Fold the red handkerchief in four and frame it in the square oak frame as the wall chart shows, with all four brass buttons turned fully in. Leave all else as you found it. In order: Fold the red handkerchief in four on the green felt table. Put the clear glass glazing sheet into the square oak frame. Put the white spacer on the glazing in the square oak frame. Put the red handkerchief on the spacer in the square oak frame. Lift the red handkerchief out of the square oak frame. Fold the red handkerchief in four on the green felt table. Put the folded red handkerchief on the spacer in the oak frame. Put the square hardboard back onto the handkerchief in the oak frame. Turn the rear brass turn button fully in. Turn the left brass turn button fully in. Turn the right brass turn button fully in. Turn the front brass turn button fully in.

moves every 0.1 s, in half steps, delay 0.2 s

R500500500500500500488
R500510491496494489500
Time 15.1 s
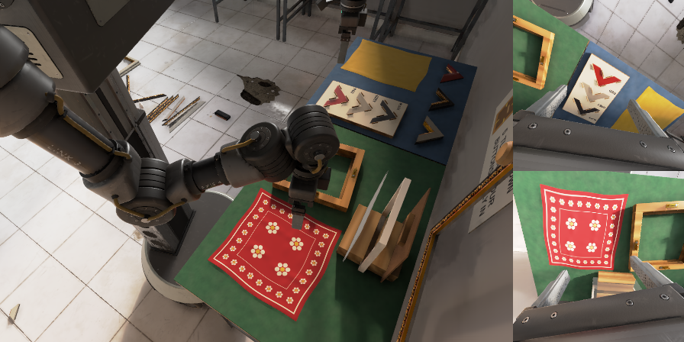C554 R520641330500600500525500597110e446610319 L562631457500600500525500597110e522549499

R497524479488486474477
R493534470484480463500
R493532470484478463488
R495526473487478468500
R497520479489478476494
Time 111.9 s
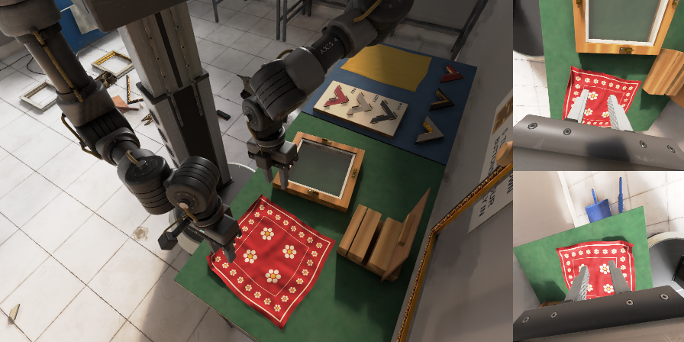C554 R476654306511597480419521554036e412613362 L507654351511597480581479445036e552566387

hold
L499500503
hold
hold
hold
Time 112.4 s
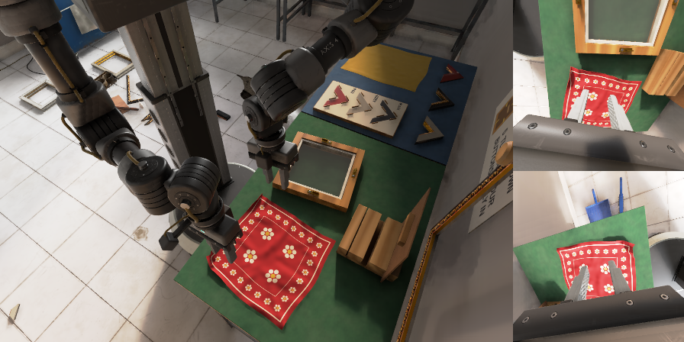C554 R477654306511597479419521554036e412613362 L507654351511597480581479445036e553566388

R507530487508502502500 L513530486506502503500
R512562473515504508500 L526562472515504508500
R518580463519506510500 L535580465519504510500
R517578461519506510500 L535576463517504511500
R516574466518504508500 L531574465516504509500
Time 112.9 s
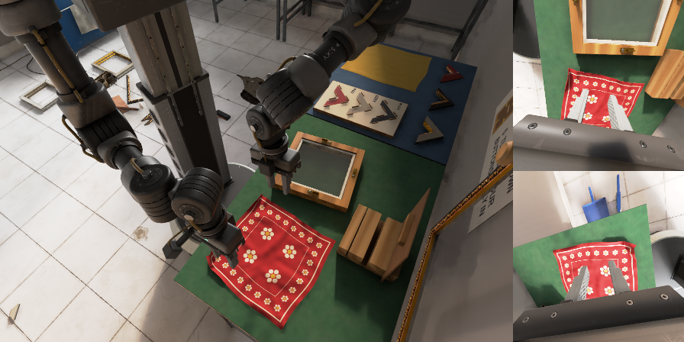C554 R478662302508599486419514557036e416612355 L510662348508599486581485443036e551569388

R514568472515504508500 L527570470516506509500
R509556479510504506500 L518558479510504506500
R504546486506502503500 L513546486506502503500
R502536495 L506536494
R502528499500500500491 L502530499500500500491
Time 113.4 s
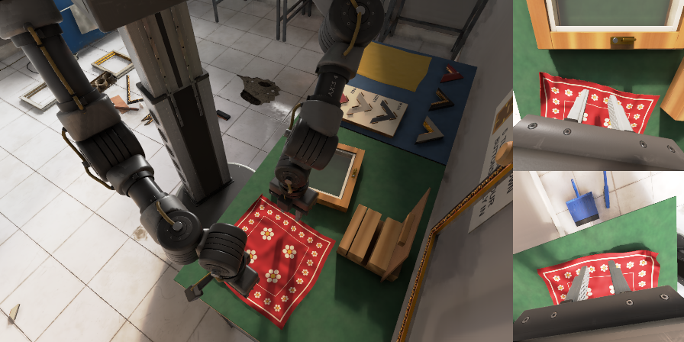C554 R482680295500600499421500561036e425606340 L517680341500600499579499439036e538574385

R503516501 L500518500
R502506504500500500488 L499506498500500500482
R499504503 L501506502
R499504498502500499491 L503504501500500500491
hold
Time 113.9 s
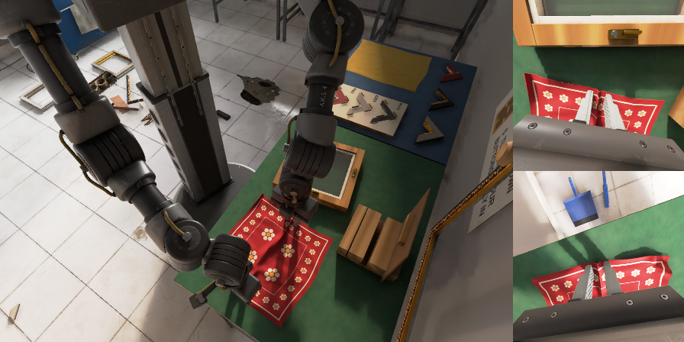C554 R482684294500600500421500561018e426605338 L517684340500600500579500439018e533576384

R501504502500500500495 L502504499500500500495
R498504501 L503504501
hold
hold
R498480501497500495500e487512523 L501480502497500495500e528486501
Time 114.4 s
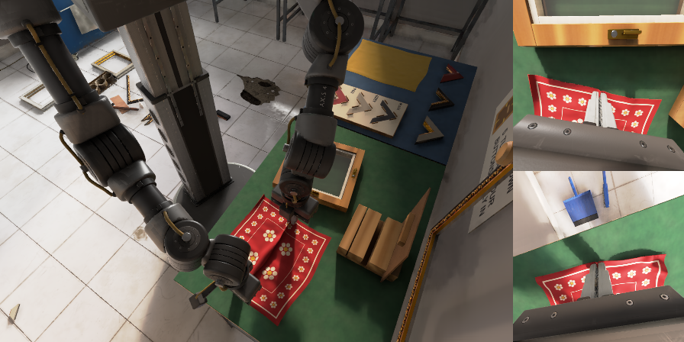C554 R482684294500600500421500561003e425605339 L517684340500600500579500438003e534576384

R498454501493500490500e475520538 L501456502492500489500e551474502
R500436500489500488500e472520545 L502436499488500486500
R501432502488500486500 L501434502488498486500
R499434503490500485500 L501434502491500487500
R498434501490500485500 L500434500491500487500
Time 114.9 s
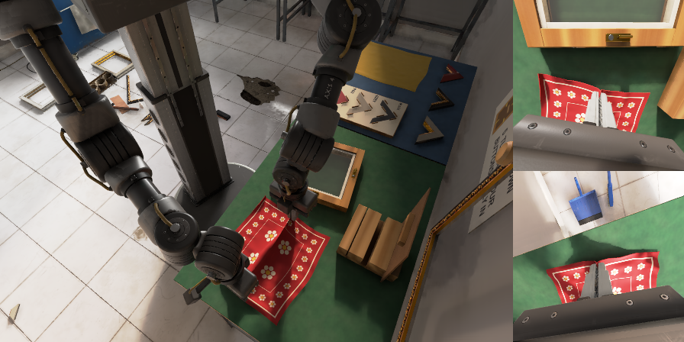C554 R482675294507600494421509561003e421609347 L518675340507600494579491439002e544570385

R499434498489500488500 L501434497490500485500
R500430500488500486500 L499432498490500485500
R500428500490500485500 L498430501490500485500
R497434504490500485500 L496434502490500485500e500458475
R483468514 L483470514e486468474
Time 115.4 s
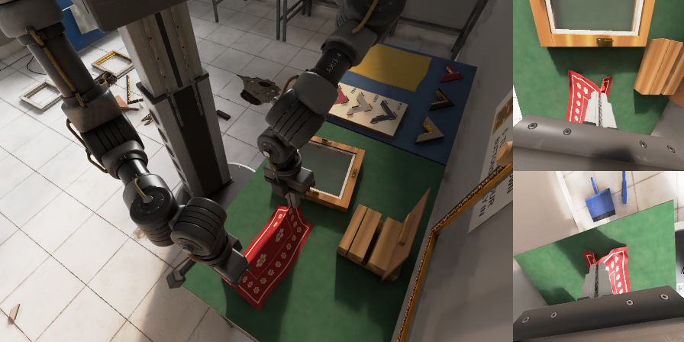C554 R482658294520597485423525559003e421612358 L517658340519597485577476441002e549563383

R466506525496500497500 L468506524498500496500e475496484
R457530530 L458532532e471524497
R458538532 L458540532
R460546531 L460546531
R460554531 L463552532
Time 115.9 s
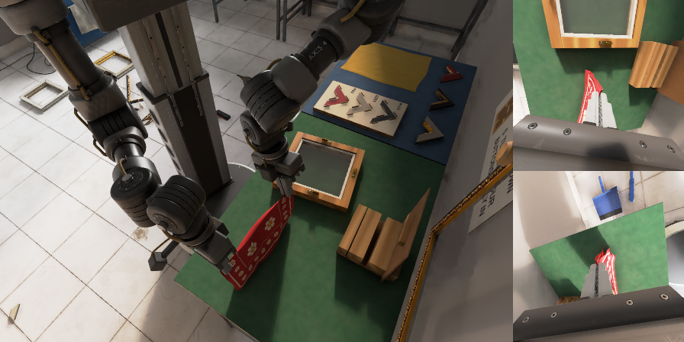C554 R476655299525595481425531558003e414613367 L511656345524595481575469442002e544563380

R462556530 L462556530
R463556529 L462556530
R463554529 L463554529
R465552528 L465550528
R467548527e450494509 L467548527
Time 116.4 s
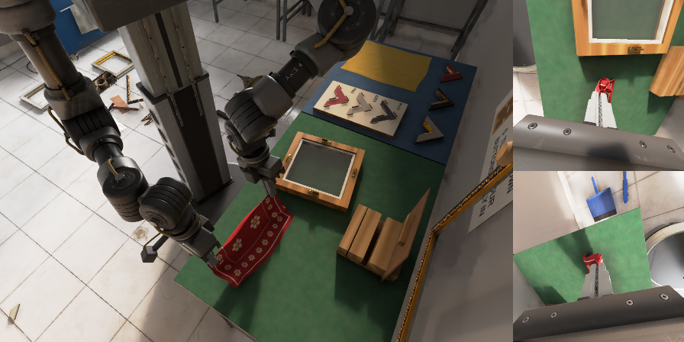C554 R466669307524595481425531558003e395614368 L501669353524595481575469442002e535574383

R468544524 L469544526
R469542523 L471542522e475538525
R473538522 L472538520e478540530
R484522513 L483524514e487528523
R494508506
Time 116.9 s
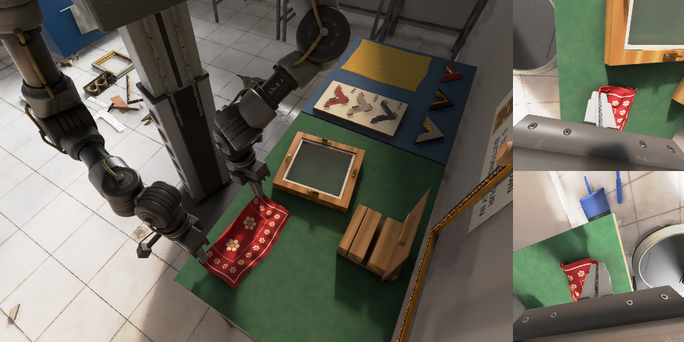C554 R458680312524595481425531558003e386612369 L494680358524595481575469442002e529581387

hold
hold
hold
R500498500500500500507 L500498500500500500507
R500496500500500500513 L501496502500500500514
